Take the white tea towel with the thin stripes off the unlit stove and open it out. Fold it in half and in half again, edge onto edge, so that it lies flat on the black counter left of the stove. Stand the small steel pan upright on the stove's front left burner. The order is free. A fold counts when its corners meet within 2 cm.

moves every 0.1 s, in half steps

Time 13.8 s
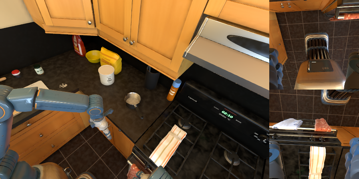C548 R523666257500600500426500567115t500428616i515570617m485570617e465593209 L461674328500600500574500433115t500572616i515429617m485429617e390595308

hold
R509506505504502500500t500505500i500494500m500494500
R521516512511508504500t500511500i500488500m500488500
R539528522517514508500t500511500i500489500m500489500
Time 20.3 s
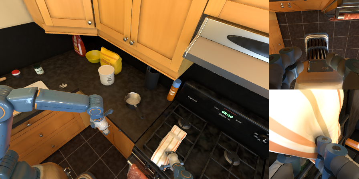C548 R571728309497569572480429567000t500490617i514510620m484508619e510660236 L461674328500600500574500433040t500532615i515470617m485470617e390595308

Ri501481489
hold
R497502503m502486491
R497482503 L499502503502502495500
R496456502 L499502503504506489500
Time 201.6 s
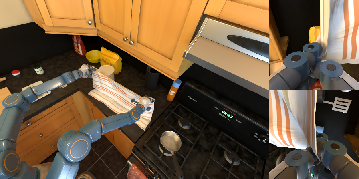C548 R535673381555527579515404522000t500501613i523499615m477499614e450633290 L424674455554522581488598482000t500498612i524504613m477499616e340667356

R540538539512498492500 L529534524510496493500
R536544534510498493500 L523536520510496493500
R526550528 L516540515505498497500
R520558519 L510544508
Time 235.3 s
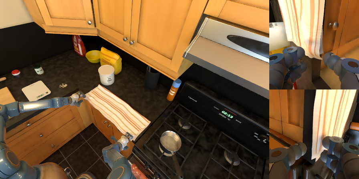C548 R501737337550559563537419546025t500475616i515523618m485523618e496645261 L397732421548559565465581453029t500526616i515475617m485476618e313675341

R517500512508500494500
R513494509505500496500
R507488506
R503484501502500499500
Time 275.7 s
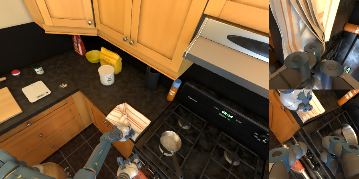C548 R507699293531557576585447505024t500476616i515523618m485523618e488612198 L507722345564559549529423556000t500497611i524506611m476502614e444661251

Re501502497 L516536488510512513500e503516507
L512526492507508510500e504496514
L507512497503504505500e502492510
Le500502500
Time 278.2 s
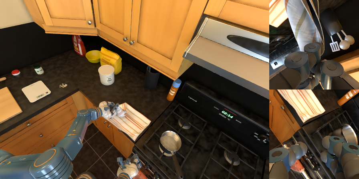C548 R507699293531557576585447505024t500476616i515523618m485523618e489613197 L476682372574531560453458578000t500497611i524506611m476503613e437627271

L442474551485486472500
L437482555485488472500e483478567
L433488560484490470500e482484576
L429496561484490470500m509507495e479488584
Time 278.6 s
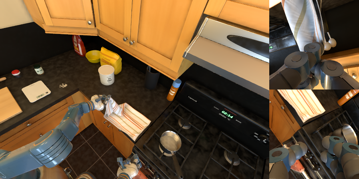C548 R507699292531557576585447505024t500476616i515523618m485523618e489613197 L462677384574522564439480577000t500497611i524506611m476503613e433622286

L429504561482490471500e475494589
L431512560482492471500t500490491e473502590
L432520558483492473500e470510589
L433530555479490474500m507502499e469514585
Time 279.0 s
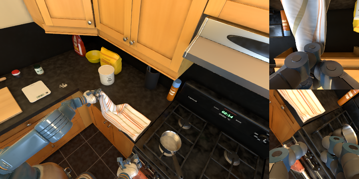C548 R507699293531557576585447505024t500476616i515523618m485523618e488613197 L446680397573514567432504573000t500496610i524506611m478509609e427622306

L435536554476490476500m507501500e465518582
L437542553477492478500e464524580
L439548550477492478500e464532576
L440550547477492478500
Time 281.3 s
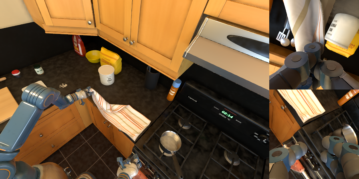C548 R507699293531557576585447505024t500476616i515523618m485523618e489613197 L424697416569514571432543559000t500496610i524506611m478509609e396624340

L541466459516506517500
L552456450520508519500
L558454445523510522500
L557456443524508524500
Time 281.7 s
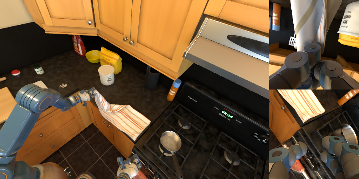C548 R507699293531557576585447505024t500476616i515523618m485523618e489613197 L436688405571514569430522568000t500496610i524506611m478509609e400615330

L560464439524508524500
L560472439524510524500e534474440
L560480439521510526500
L557490438517510527500i491504498
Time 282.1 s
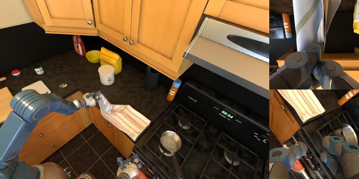C548 R507699293531557576585447505024t500476616i515523618m485523618e489613197 L449683391573517566434496575000t500495610i524506611m478508609e407608316

L557498436516510530500
L558506436516510530500
L557512436516510530500t500492493
L553518438516510530500
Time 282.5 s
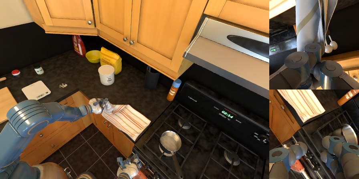C548 R507699293531557576585447505024t500476616i515523618m485523618e489613197 L462685377573526563443472578000t500495610i524507610m478508609e414606303

L549524440516510530500
L546530441517510527500
L541534446517512527500
L538536449515514528500
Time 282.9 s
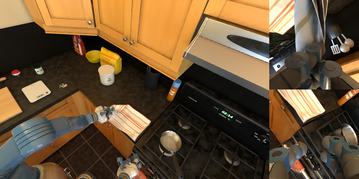C548 R507699293531557576585447505024t500476616i515523618m485523618e489613197 L472691365572534560459451577000t500495610i524508610m478508610e423610289

L536540453515514528500
L532544454517514527500
L530548455517514527500
L527548459515514528500
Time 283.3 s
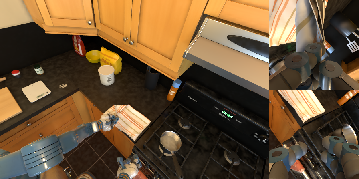C548 R507699293531557576585447505024t500476616i515523618m485523618e489613197 L479702355570542557479435573000t500495610i524508609m478508610e431618277

L523546463515514528500
L520546467516514526500
L519548469515514524500
L518548472515514522500
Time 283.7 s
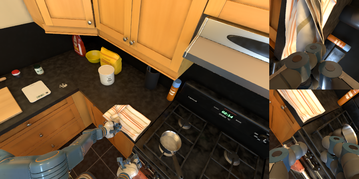C548 R507699293531557576585447505024t500476616i515523618m485523618e489613197 L484712348567549555501425566000t500494609i524508609m478508610e437627268

L514550474515516522500
L511552477516516521500
L510550478516516521500
L509548481515516522500i491501500
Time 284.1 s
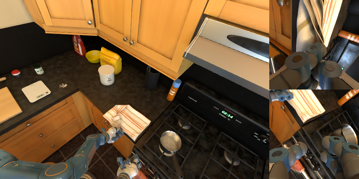C548 R507699293531557576585447505024t500476616i515523618m485523618e489613197 L486724343566554553521419555000t500494609i524509609m479508610e441639261

L508540483513512518500
L505530487509508514500
L503516492505504506500
L501504497501502502500
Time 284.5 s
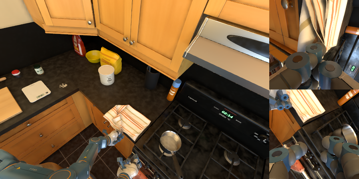C548 R507699293531557576585447505024t500476616i515523618m485523618e489613197 L487729341564556553531418549000t500494609i524509609m479508610e442646257

hold
hold
L509502505503500501500
L520506510503502501500
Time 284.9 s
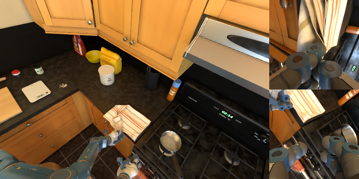C548 R507699292531557576585447505024t500476616i515523618m485523618e489613197 L489730341564556553532418548000t500494609i524509609m479508610e443646257

L526510512503502501500
L523508511503502503500
hold
L503500501
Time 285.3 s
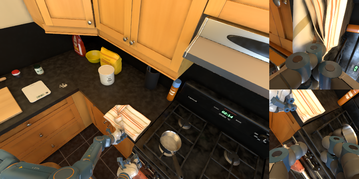C548 R507699293531557576585447505024t500476616i515523618m485523618e489613197 L493731343564556553534418546000t500494609i524509609m479508610e444649259

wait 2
Li494501500m503502499
Lt500498497i494497502m503498501
Lt500512504i494484508m503485507
Lt500527507i494472509m503472508
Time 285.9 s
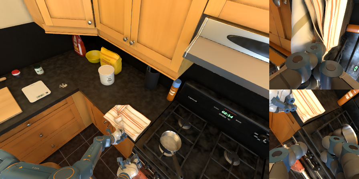C548 R507699293531557576585447505024t500476616i515523618m485523618e489613197 L493731343564556553533418546000t500494609i524508609m478508609e444649259

Lt500530507i492470509m505470508
Lt500527504i492472505m503477505
Lt500515501i495482501m504486502
Lt500506501i498491501
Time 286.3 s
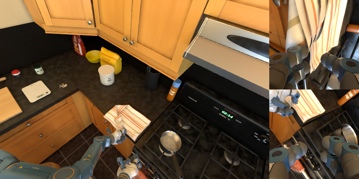C548 R507699293531557576585447505024t500476616i515523618m485523618e489613197 L493731343564556553533418546022t500525616i516479617m483481617e444649259

Lt500501500i499497500
Lt500499500
hold
Lm500499500
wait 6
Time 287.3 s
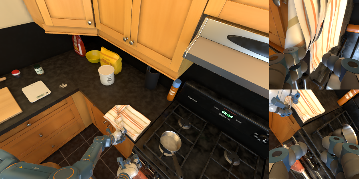C548 R507699293531557576585447505024t500476616i515523618m485523618e489613197 L493731343564556553533418546026t500525616i515476617m485476617e444649259

R500504500500496496500 L497472497498498496500
R498510501500494491500 L491446495497496493500
R495518503500492487500 L477436502494494487500
R492522506500488485500 L462438513491490484500
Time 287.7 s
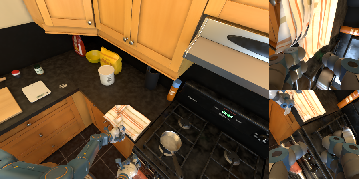C548 R506702293531555578580441509024t500476616i515523618m485523618e491616198 L489720344566553554526417550026t500525616i515476617m485476617e441641259

R493520510499486483500 L453450522485486481500
R493518510498484481500 L448464526480486476500
R493516508498482481500 L442470531479486474500
R491516509498482481500 L436472534478484475500
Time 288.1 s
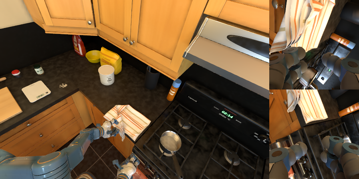C548 R505706295529552581569430520024t500476616i515523618m485523618e496621199 L477712350569549554505423564026t500525616i515476617m485476617e438629267

R491520509498484481500 L434472535478484477500
R490522511499484483500 L433474535478484477500
R491522513499482483500 L433474537478484475500
R490522516498482481500 L433474537479484474500
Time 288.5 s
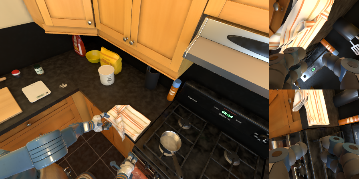C548 R503711298525549584555422529024t500476616i515523618m485523618e500627201 L462706358571545554483436575026t500525616i515476617m485476617e432619282

R489526518498482481500 L434478539480484476500
R487528519500482480500 L433482542478486477500
R487530524500484480500 L431484547476486476500
R487534528502484479500 L427488551476486476500
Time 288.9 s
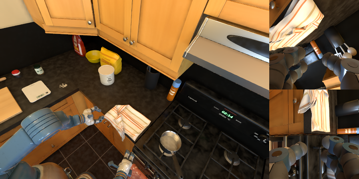C548 R500718303521545587539415535024t500476616i515523618m485523618e505634206 L447702367573541555464455582026t500525616i515476617m485476617e423613299

R484538532502484481500 L425494557475488479500
R485540534502484481500 L426498558475488479500
R484542536502484481500e520560533 L426498560477488478500
R483544539502484479500 L426498560475488479500
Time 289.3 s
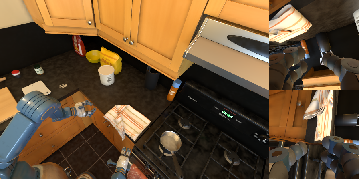C548 R496727311516541590521410537024t500476616i515523618m485523618e509647213 L430702380574539554450479584026t500525616i515476617m485476617e410612318

R484542536502484481500 L429500557475488479500e449510561
R485538534503486483500 L436500552477488480500e455514551
R489528525502490486500 L451500538484492485500e465512538
R492518517500494491500 L468498526489494490500
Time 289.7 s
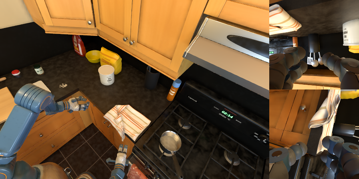C548 R494734317512538592507407537024t500476616i515523618m485523618e511657221 L419702390575538554443497582026t500525616i515476617m485476617e400614329

R497508508500496496500 L484498512
hold
hold
hold
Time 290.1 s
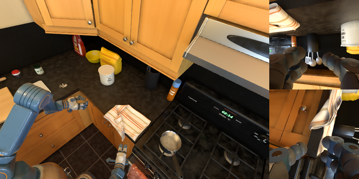C548 R493736318512537592504407537024t500476616i515523618m485523618e511658222 L417702391575537554442500581026t500525616i515476617m485476617e398615331

R497500503499506507500
R494500507500512513500
R494498511498518519500
R493498514497522523500
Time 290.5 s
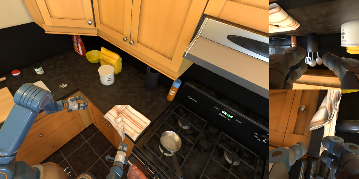C548 R493735320517540590519409537024t500476616i515523618m485523618e511658225 L417702391575538554442500581026t500525616i515476617m485476617e398615331

R490498516496524526500
R490498516497526528500
R490498516497526528500
R491500515497524528500
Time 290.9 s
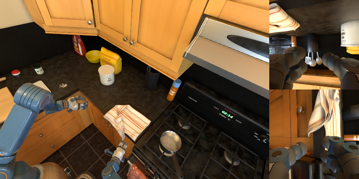C548 R490735324525547585544417533024t500476616i515523618m485523618e510658230 L417702391575538554442500581026t500525616i515476617m485476617e398615331

R492498517497524528500
R492498517496526526500
R490498518496526526500
R490500516497524528500
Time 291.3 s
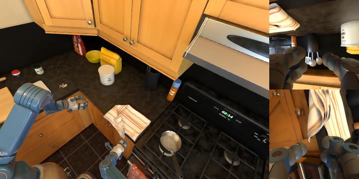C548 R488735328530554579566429524024t500476616i515523618m485523618e509658236 L417702391575538554442500581026t500525616i515476617m485476617e398615331

R491500515497524528500
R494500516496524526500 L500498500
R494500516496522526500e496504515
R495502513497520523500e497508512
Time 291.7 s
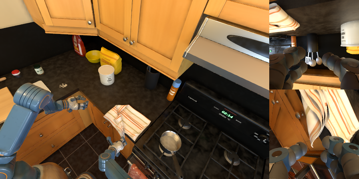C548 R487735331531561572581443514024t500476616i515523618m485523618e508659240 L417702392575538554442500581026t500525616i515476617m485476617e398615330

R498504514498514514500e496508515
R499506516499506507500
R503512516
R506514517
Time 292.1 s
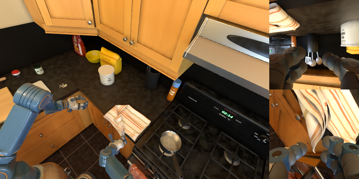C548 R487738335531565570586449509024t500476616i515523618m485523618e508661243 L417702392575538554442500581026t500525616i515476617m485476617e398615330

R508518518
R507518519
R506516517
R505514515
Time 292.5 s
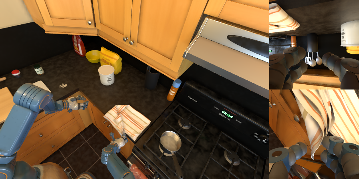C548 R489742339531565570586449509024t500476616i515523618m485523618e507664246 L417702392575538554442500581026t500525616i515476617m485476617e398615330

R504508509
hold
hold
hold
R502500499501508497500
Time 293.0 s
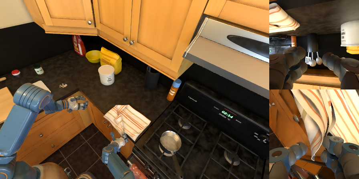C548 R490742340532564570586449508024t500476616i515523618m485523618e506665247 L417702392575538554442500581026t500525616i515476617m485476617e398615330

R502502499504518494500
R500504500505524491500
R502502499505530491500
R502502499505532491500e483532534
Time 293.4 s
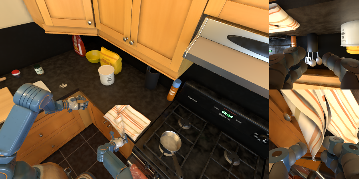C548 R490743340549560564582444490024t500476616i515523618m485523618e504670252 L417702392575538554442500581026t500525616i515476617m485476617e398615330

R501504497503528492500
R499502498503522492500
R499500498502516495500
R499500498501508497500
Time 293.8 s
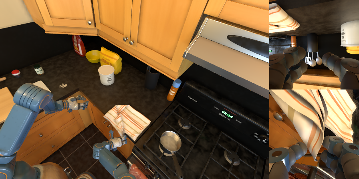C548 R490744340561556556577441477024t500476616i515523618m485523618e501674258 L417702392575538554442500581026t500525616i515476617m485476617e398615330

hold
hold
R500498500
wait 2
R499498503t500504500i500496500m500496500
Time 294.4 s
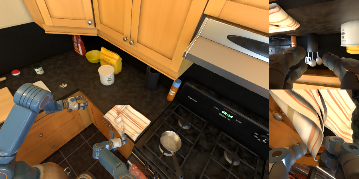C548 R490744339561556556577440476024t500476616i515523618m485523618e501675258 L417702392575538554442500581026t500525616i515476617m485476617e398614330

R498496505t500505500i500495500m500494500
Rt500505500i500494500
Rt500505500i500494500m500494500
R500498500t500505500i500494500m500494500
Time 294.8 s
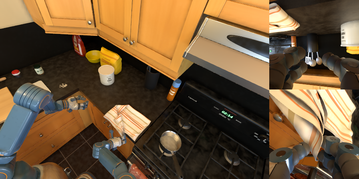C548 R490743340561556556577440476012t500482616i515517618m485517618e501674259 L417702392575538554442500581026t500525616i515476617m485476617e398614330

Rt500506500i500492502m500493502
Rt500506500i500492502m500492502
Rt500506500i500492500m500492500
Rt500506499i500492497m500492498
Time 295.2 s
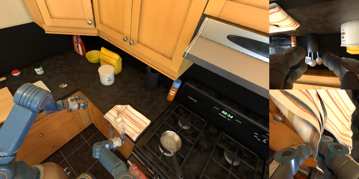C548 R490743340561556556577440476001t500488616i515512621m485512621e500674259 L417702392575538554442500581026t500525616i515476617m485476617e398614330

Rt500506500
Rt500506499
hold
Rt500501499
Rt500501499
Rm501500500
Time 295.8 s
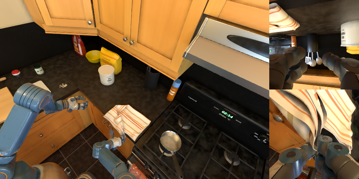C548 R490743340561556556577440476000t500491617i516508620m484508620e500674259 L417702392575538554442500581026t500525616i515476617m485476617e398614330

Rt500509495i499496498m500495498
Rt500516489i499489494m500489494
Rt500520484i499484490m500484490
Rm501484490
hold
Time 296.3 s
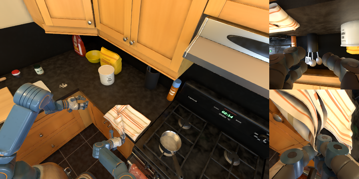C548 R490743340561556556577440476000t500495615i518507619m483507619e500674259 L417702392575538554442500581026t500525616i515476617m485476617e398614330

hold
Rt500515487
hold
R500498500
R502486499496494495500
R503470501492488488500
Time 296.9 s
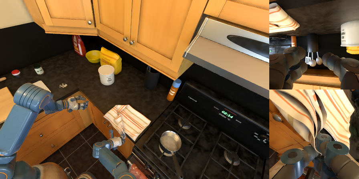C548 R490741340561556557576438480000t500497614i520506618m480505618e501673259 L417702392575538554442500581026t500525616i515476617m485476617e398615330

R503458501488484484500e501460502
R502450504485482483500e503450497
R501448506488482484500e499448498
R498450510489484485500e497450499
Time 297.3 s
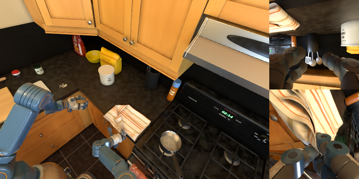C548 R491731341560553560569427496000t500498613i520505618m479504617e501662259 L417702392575538554442500581026t500525616i515476617m485476617e398614331

R495458509488484484500
R496460511489484481500t500515489i495486492m506487492
R496466511487484477500
R494464511486482475500
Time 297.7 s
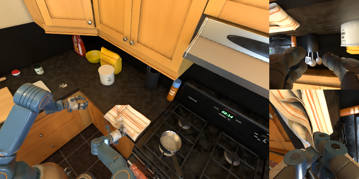C548 R490722344560550562556418512000t500502612i523503617m478501616e498653260 L417702392575538554442500581026t500525616i515476617m485476617e398614330

R492462512486480474500i493486490m507488491
R491458513486480474500m507488492
R491458513486480474500
R490456516486480474500e483464506
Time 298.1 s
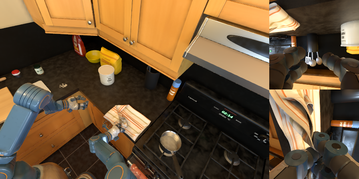C548 R488713347560545567535411529000t500502611i523501615m478499615e494644262 L417702392575537554442500581026t500525616i515476617m485476617e398615330

R489456518486482474500i492488492
R489456518486482474500
R489456518486480474500
R487458519486480474500
